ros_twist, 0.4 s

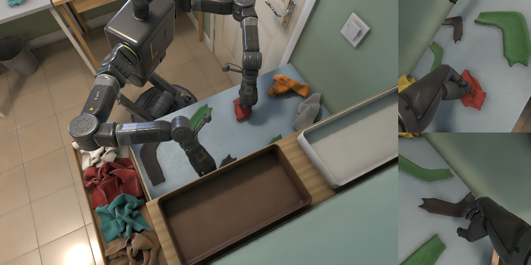R 543 -388 107, 0 0 -100, 94 -35 0, 30, tips 15 24 124, 21 70 125, 4 69 125, -12 70 122, -27 72 109. L 545 -36 48, -7 14 -99, -44 89 16, 0, tips 13 -46 124, 22 -52 126, 4 -52 126, -13 -47 122, -28 -49 110. Base. Camera 668 -619 1043, -21 34 -92, 88 47 -3

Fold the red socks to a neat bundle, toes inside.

right_twist: {linear: {x: 0.000, y: 0.000, z: 0.000}, angular: {x: 0.00, y: 0.00, z: 0.00}}
right_gripper: {position: 0.030}
right_thumb: {thumb_x: 0.000, thumb_y: 0.000, thumb_z: 0.000}
right_index: {index_x: 0.000, index_y: 0.000, index_z: 0.000}
right_middle: {middle_x: 0.000, middle_y: 0.000, middle_z: 0.000}
right_ring: {ring_x: 0.000, ring_y: 0.000, ring_z: 0.000}
right_little: {little_x: 0.000, little_y: 0.000, little_z: 0.000}
left_twist: {linear: {x: -0.001, y: 0.006, z: -0.024}, angular: {x: -0.16, y: -0.08, z: -0.04}}
left_gripper: {position: 0.000}
left_thumb: {thumb_x: 0.000, thumb_y: 0.000, thumb_z: 0.000}
left_index: {index_x: 0.000, index_y: 0.003, index_z: -0.002}
left_middle: {middle_x: 0.000, middle_y: 0.000, middle_z: 0.000}
left_ring: {ring_x: 0.000, ring_y: 0.000, ring_z: 0.000}
left_little: {little_x: 0.000, little_y: 0.000, little_z: 0.000}
cmd_vel: {linear: {x: 0.000, y: 0.000}, angular: {z: 0.000}}
